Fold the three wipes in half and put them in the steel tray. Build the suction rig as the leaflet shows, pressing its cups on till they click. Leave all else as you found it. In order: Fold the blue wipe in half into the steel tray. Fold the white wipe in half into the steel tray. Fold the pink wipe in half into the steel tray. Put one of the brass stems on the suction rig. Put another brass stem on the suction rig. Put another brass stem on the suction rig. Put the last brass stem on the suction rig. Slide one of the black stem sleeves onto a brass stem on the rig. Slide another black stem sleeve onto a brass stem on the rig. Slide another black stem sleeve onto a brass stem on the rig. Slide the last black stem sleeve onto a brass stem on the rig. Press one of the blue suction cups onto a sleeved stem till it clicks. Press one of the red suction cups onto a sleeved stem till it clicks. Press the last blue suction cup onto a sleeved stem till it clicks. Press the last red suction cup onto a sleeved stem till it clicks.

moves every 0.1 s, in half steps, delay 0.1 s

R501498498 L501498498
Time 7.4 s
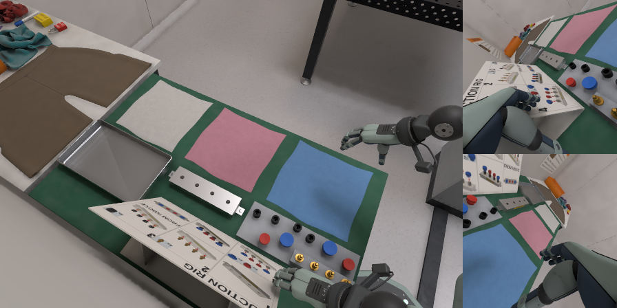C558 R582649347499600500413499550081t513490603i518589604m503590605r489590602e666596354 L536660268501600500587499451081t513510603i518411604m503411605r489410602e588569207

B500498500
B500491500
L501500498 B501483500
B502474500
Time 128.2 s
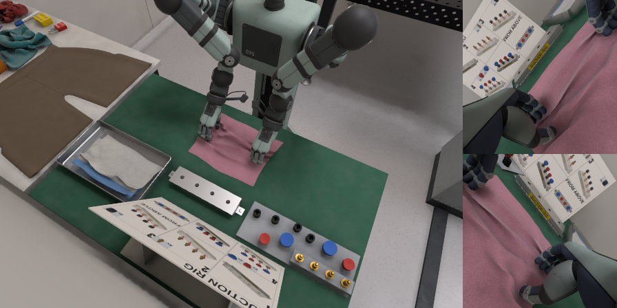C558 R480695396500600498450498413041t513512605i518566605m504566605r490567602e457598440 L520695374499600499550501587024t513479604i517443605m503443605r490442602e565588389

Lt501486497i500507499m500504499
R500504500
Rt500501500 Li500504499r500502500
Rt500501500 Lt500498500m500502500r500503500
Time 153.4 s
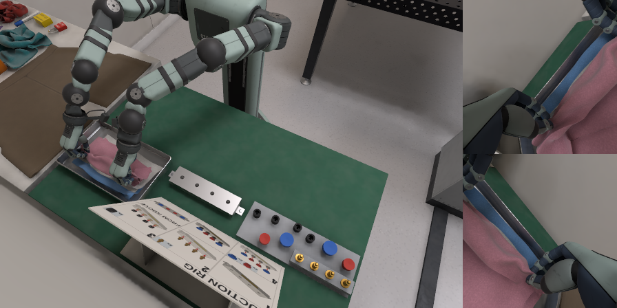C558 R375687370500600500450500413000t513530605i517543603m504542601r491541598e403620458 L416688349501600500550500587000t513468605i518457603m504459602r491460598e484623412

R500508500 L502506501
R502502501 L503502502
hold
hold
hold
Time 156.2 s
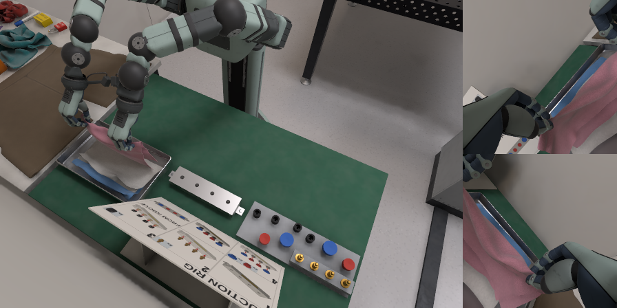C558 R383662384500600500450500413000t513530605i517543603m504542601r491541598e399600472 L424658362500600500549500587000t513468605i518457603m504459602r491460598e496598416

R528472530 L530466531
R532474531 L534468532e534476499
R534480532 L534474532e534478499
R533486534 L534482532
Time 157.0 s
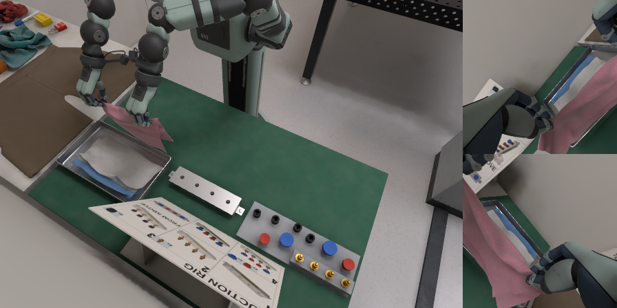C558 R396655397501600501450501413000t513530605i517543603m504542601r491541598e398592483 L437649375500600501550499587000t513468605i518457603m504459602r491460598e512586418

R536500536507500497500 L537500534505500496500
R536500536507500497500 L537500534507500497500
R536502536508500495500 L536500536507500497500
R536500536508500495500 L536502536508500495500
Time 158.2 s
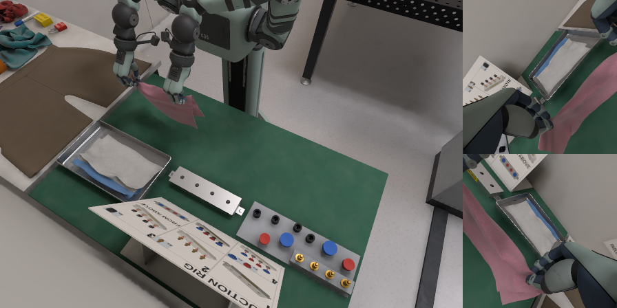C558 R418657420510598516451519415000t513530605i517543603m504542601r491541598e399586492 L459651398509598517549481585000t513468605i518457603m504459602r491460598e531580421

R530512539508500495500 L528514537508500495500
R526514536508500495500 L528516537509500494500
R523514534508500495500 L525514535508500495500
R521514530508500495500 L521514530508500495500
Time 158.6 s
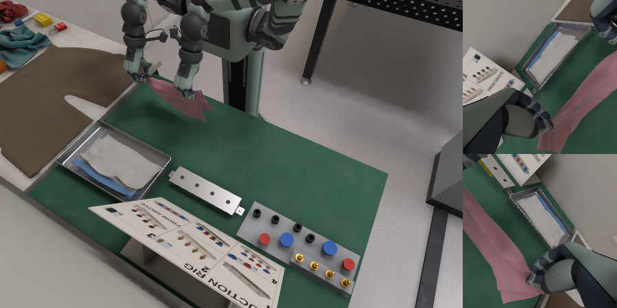C558 R424660429513597522452526416000t513530605i517543603m504542601r491541598e399585494 L465654407512597522548474584000t513468605i518457603m504459602r491460598e535580421

R516510523507500497500 L516510523
R511506517504500498500 L511506517504500498500
R506502509 L506502509
L502500504
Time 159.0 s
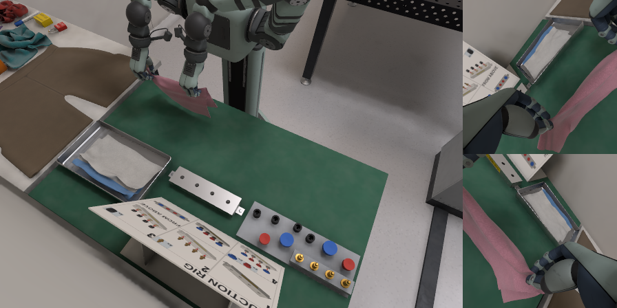C558 R427662433515596526453530417000t513530605i517543603m504542601r491541598e398585494 L468656411514596526548470583000t513468605i518457603m504459602r491460598e537580420

hold
hold
hold
hold
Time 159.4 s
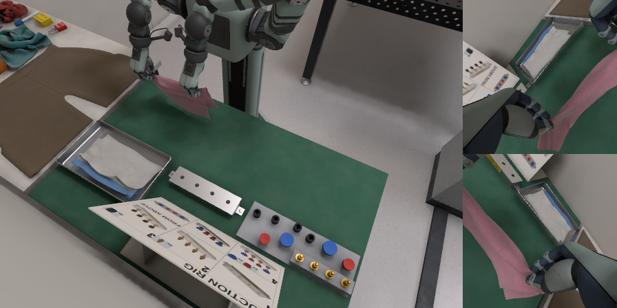C558 R427662433515595526453530417000t513530605i517543603m504542601r491541598e398585494 L468656411514595526548470583000t513468605i518457603m504459602r491460598e537580420

L499500502
L497500501
hold
hold
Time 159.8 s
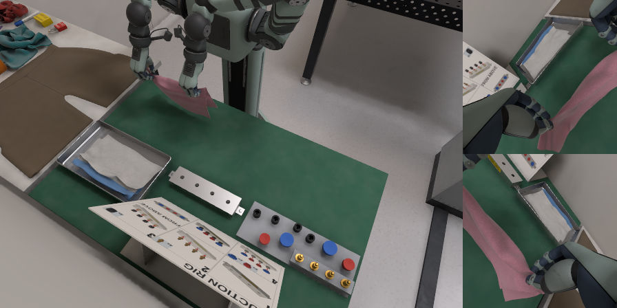C558 R427662433515595526453530417000t513530605i517543603m504542601r491541598e398585494 L468656411514595526548470583000t513468605i518457603m504459602r491460598e537580420

hold
hold
hold
hold
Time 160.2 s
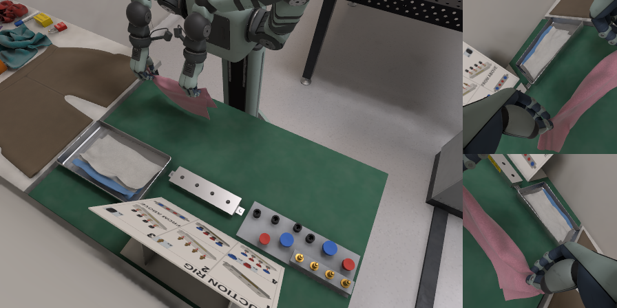C558 R427662433515595526453530417000t513530605i517543603m504542601r491541598e398585494 L468656411514595526548470583000t513468605i518457603m504459602r491460598e537580420

hold
R500506500 L500506500
R498512499499500502500 L498512496497500501500
R494520494 L494522491
R494526491496500502500e492516480 L492528487496500502500
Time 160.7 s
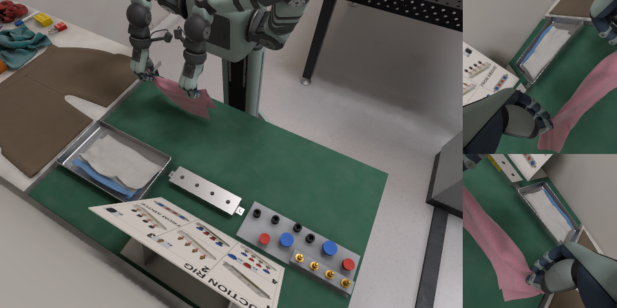C558 R427664433515596525453529417000t513530605i517543603m504542601r491541598e398586494 L467658410514596525548471583000t513468605i518457603m504459602r491460598e536581420

R492526487495500504500e492518480 L491530485496500502500
R492524487495500504500 L491528485496502502500
R492522487496500502500 L490526486493502503500
R492522487494500501500 L491526485493500503500
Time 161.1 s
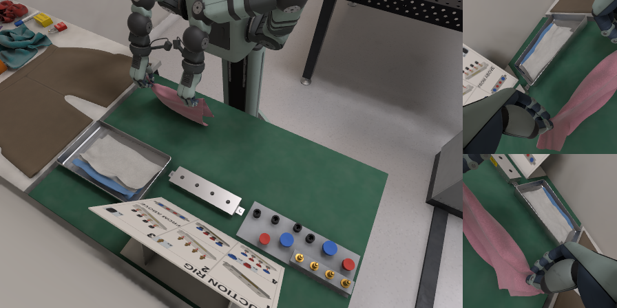C558 R425670430513597523452526416000t513530605i517543603m504542601r491541598e397589490 L465664407513596523548473583000t513468605i518457603m504459602r491460598e533583417

R491520485493500503500 L491528485495498504500
R490520482493500503500 L490528482495500504500
R489518481495500504500 L490526482493500503500
R489516481495500504500 L490524482493500503500
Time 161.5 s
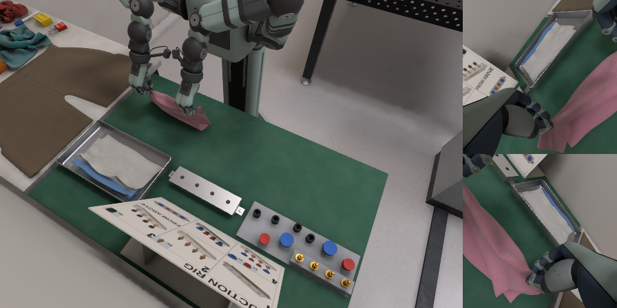C558 R423674426511598519451522415000t513530605i517543603m504542601r491541598e396591487 L463670403511598519549478584000t513468605i518457603m504459602r491460598e529585414

R489516481492500505500 L489524481492500505500
R489518481492500505500 L489524481492500505500
R489518481492500505500 L490524482492500505500
R489518481492500505500 L489524483492500505500e486522481
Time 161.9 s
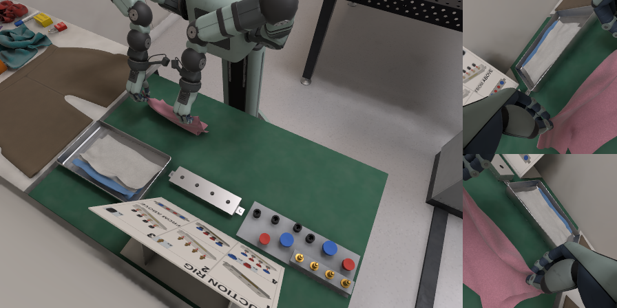C558 R420678421508599515451516415000t513530605i517543603m504542601r491541598e396594484 L460676398508599514549484585000t513468605i518457603m504459602r491460598e526588412

R489518481492500505500 L489524481492500505500e484522480
R490518479492500505500 L489526481492500505500
R490518479491500503500 L489526481492500505500
R487518480491500503500 L490524482492500505500
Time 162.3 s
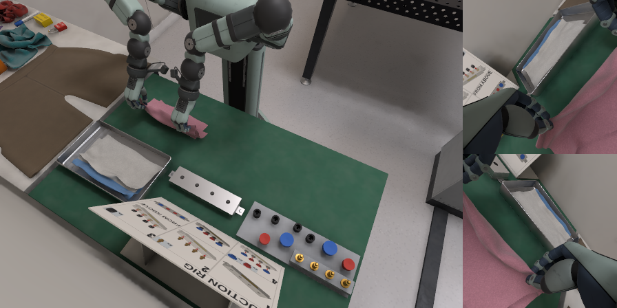C558 R417683416504599509450510414000t513530605i517543603m504542601r491541598e396596480 L457682394505599509550490586000t513468605i518457603m504459602r491460598e522592409

R487516480493500503500 L489522481492500505500
R490518479493500503500 L487522480495500504500
R488518478493500503500 L488520478495500504500
R488516478495500504500 L488520478495500504500
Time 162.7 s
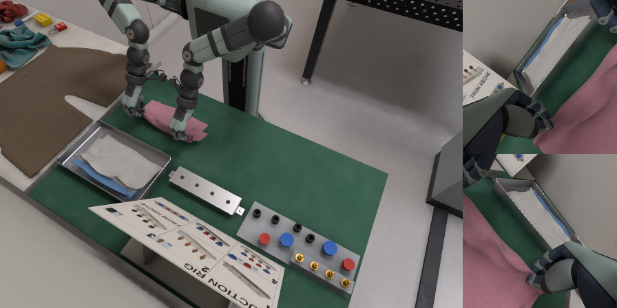C558 R414687411502600504450504413000t513530605i517543603m504542601r491541598e395600477 L455687389502600504550496586000t513468605i518457603m504459602r491460598e519596406

R488514478496500502500 L487516480495500504500
R490512482496500502500 L490514482496500502500
R492508487 L493510488
R495504492 L495506492
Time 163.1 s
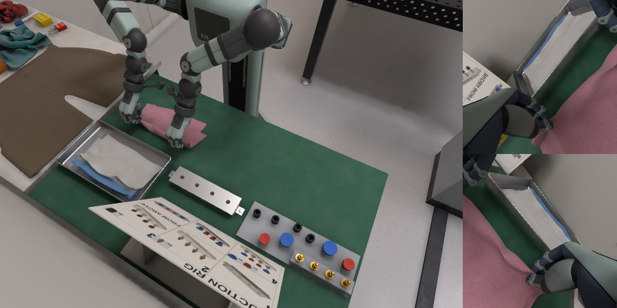C558 R411690406500600501450501413000t513530605i517543603m504542601r491541598e395603474 L452691384500600501550499587000t513468605i518457603m504459602r491460598e517599404

R499502497
hold
hold
Rt499499499i501507502m499508504r499509504 L500498500t500501499i500495502m499493504r499491504
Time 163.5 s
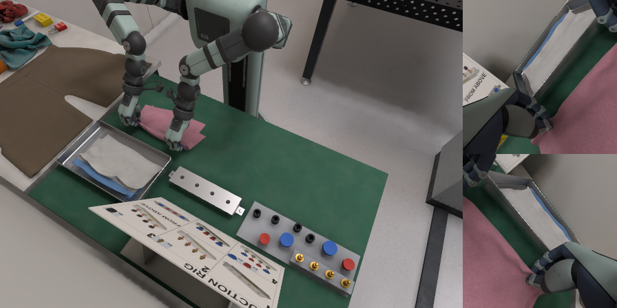C558 R410691405500600500450500413000t513530605i517543603m504542601r491541598e395603474 L451692383500600501550500587000t513468605i518457603m504459602r491460598e516600404

Rt499495499i501512503m499513505r499512504 Lt499505499i500490502m499487504r499488504
R500500500t499490499i501517502m499518504r499514504 Lt499510499i499485502m499485504r499486503
Rt500488500i500514501r500513502 Lt500512500i500487501m500487501r500488501
Rt500488500i500511499m500510499r500512501 Lt500512500i500489500m500490500r500488501
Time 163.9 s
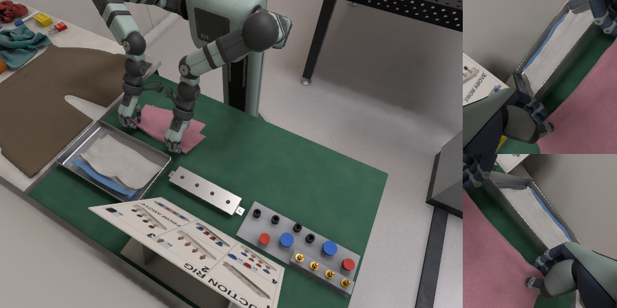C558 R410691404500600500450500413019t512525604i518556606m503556606r490553602e395604474 L451692382500600500550500587015t512474604i517446605m503446606r489448602e516600404

Rr500509500 Lt500509500i500493499m500492499r500490500
Ri500503500 Lt500506500i500495500m500495500
Rm500501500 Li500498500r500497500
hold
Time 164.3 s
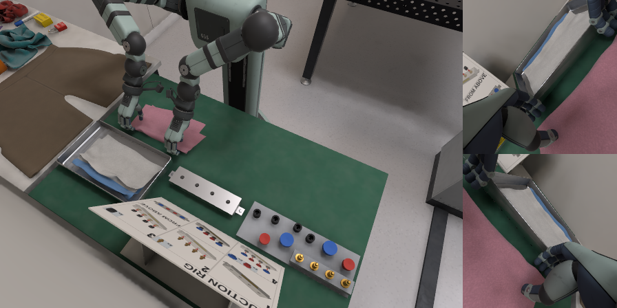C558 R410691404500600500450500413036t512515604i518564605m503563605r490564602e395604474 L451692382500600500550500587035t512484604i518437605m503437605r489437602e516600404

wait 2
R500498500 L500498500
R498498499 L499498497
R499496497 L499498497
R500494500 L500494500
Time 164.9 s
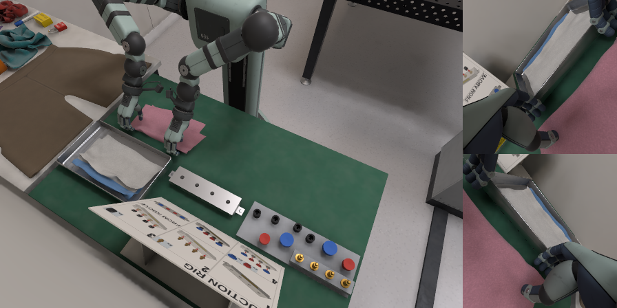C558 R410691404500600500450500413036t512515604i518564605m503564605r490564602e395604474 L451692382500600500550500587036t512485604i518437605m503436605r490436602e516600404

R502488501 L501488503
R502482504e496498507 L502482504
R505472508 L506474509
R509466515 L511468517
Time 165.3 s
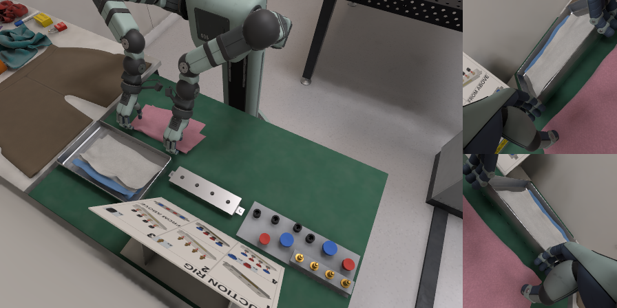C558 R410689404500600500450500413036t512515604i518564605m503564605r490564602e395603474 L451689382500600500550500587036t512485604i518437605m503436605r490436602e517599404

R514464530 L518464531
R516466544 L527466546
R520474556 L533474560
R523484563 L537484567e513478516
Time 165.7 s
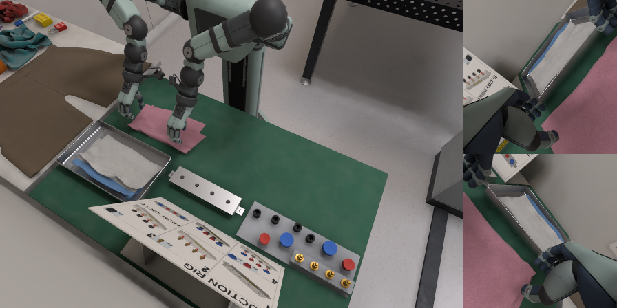C558 R413681411500600500450500413036t512515604i518564605m503564605r490564602e395598480 L455682389500600500550500587036t512485604i518437605m503436605r490436602e520593408

R524494566 L539494568
R523502563 L538502566
R520506549 L530506553498500499500
R514506533e501500503 L521506538
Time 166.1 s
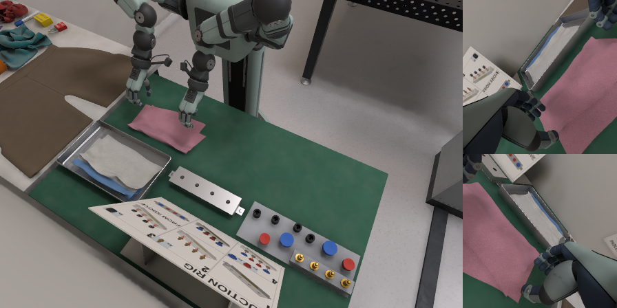C558 R418681425500600500450500413036t512515604i518564605m503564605r490564602e395593485 L463682404500600500550500587036t512485604i518437605m503436605r490436602e522588412

R507504519e498504499 L512504518500500500500
R503500507e498502499 L504500505
Re499502497
hold
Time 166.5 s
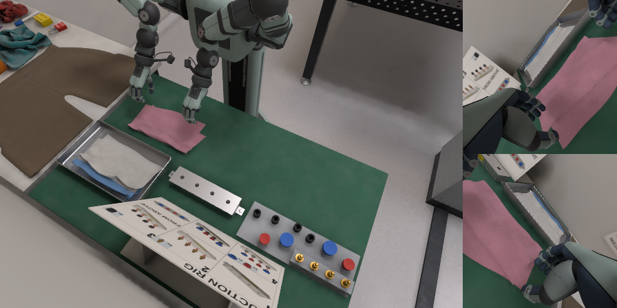C558 R419681428500600500450500413036t512515604i518564605m503564605r490564602e395593486 L465682407500600500550500587036t512485604i518437605m503436605r490436602e521587414

Lt501492500i500495500m500495500r500495500
Lt502482500
hold
hold
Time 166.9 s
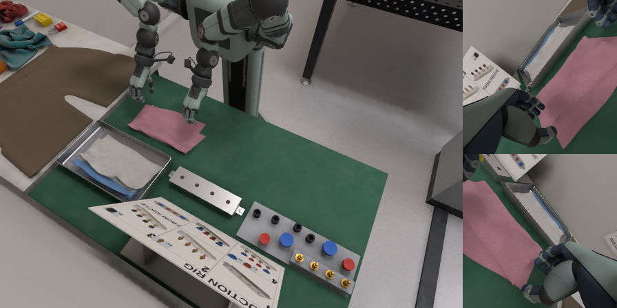C558 R419681428500600500450500413036t512515604i518564605m503564605r490564602e395593486 L465682407500600500550500587030t514475605i518433605m503432606r489432602e521587414

hold
hold
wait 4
Rt502512500i500509500m500510500r500510500
Rt502518500
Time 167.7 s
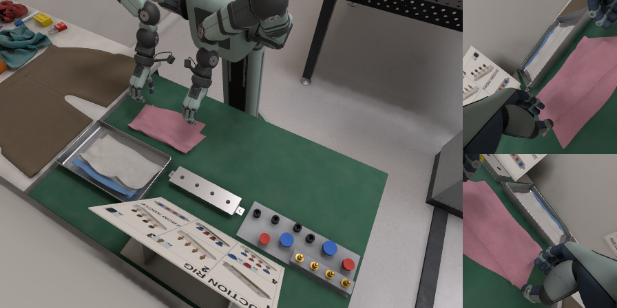C558 R419681428500600500450500413036t512515604i518564605m503564605r490564602e395593486 L465682407500600500550500587023t515467604i518432605m503432606r489431602e521587414

hold
Rm500503500
Rt500504500
hold
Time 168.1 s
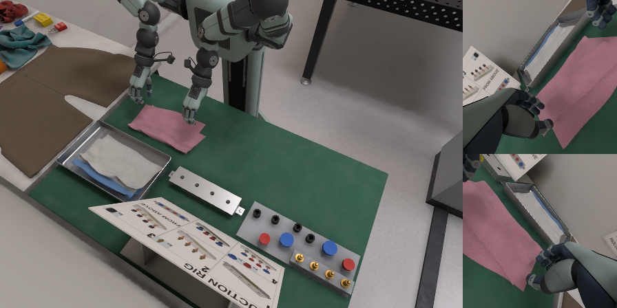C558 R419681428500600500450500413028t514532604i518573605m503573605r490574602e395593486 L465682407500600500550500587023t515467604i518432605m503432606r489431602e521587414

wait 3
R499506502499500502500 L502506504
R496512502 L504514505
R493520503 L506520506
R491526503 L506526506
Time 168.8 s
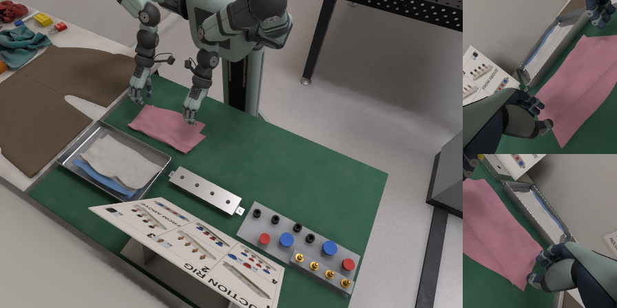C558 R419683428500600500450500413028t514533604i518573605m503573605r490574602e395593485 L465684407500600500550500587023t515467604i518432605m503432606r489431602e520587414

R491528503 L507530507
R491528503 L507528507
R492526502 L508526505
R493522503 L507522504
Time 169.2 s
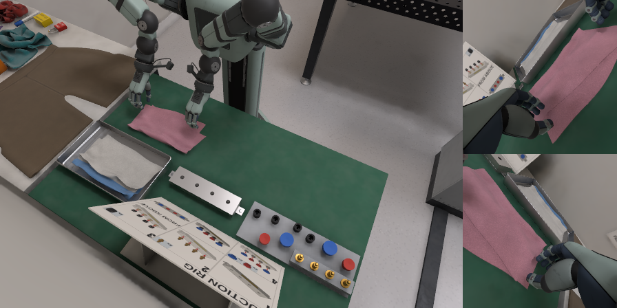C558 R417688428500600500450500413028t514533604i518573605m503573605r490574602e393597483 L466689408500600500550500587023t515467604i518432605m503432606r489431602e515590412

R496516502 L504516505
R498510503 L502510504
L503504502
R502500501
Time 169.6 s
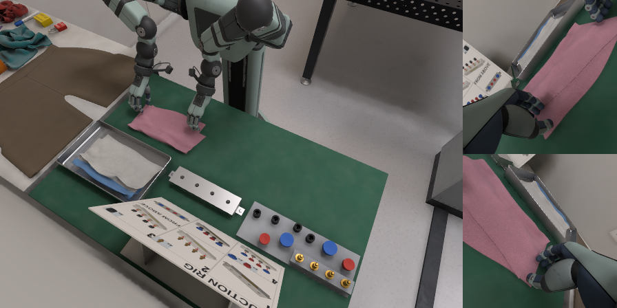C558 R415693428499600500450500413028t514533604i518573605m503573605r490574602e391600482 L467694409500600500550500587023t515467604i518432605m503432606r489431602e512592412

hold
hold
L502500501
R501502503 L501504503
R501506503 L502506504
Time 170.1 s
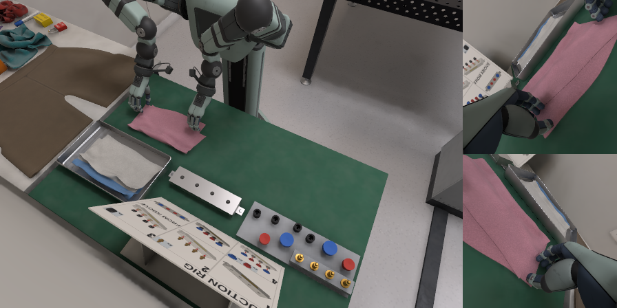C558 R415693428499600500450499413028t514533604i518573605m503573605r490574602e391600482 L468694409500600500550500587023t515467604i518432605m503432606r489431602e512592411

R501508503 L502506504
R501506503 L502506504
R501506503 L502506501
R502506501 L502506501
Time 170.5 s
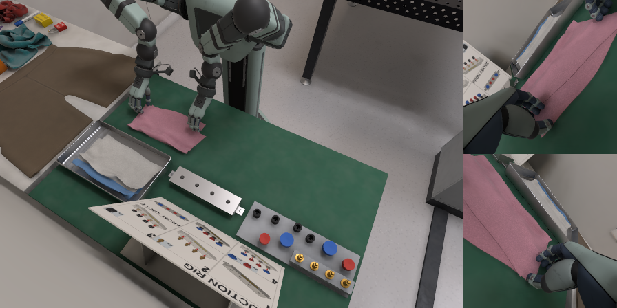C558 R415695429499600500450499413028t514533604i518573605m503573605r490574602e391601481 L468695409500600500550500587023t515467604i518432605m503432605r489431602e511593411

R502506501
L502504501500500500500
hold
hold
R502504501
hold
R502502501
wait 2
Rt501501500i500488500m500488500r500488500
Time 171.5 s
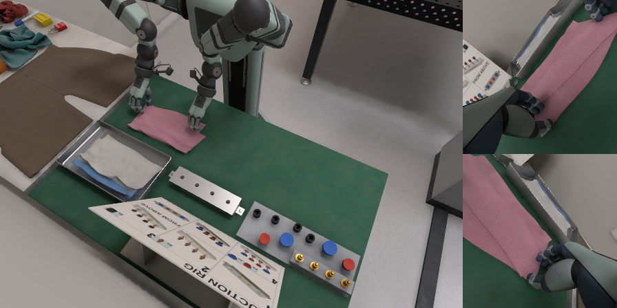C558 R415695429499600500450499413028t514533604i518573605m503573605r490574602e391601481 L468695409500600500550501587023t515467604i518432605m503431605r489431602e510593411

Ri501492502m499491503r498489502
Ri501488500m500488500r498486499
R501504503i501487500m500487499r499486498
Ri500485498m500485496r501486497
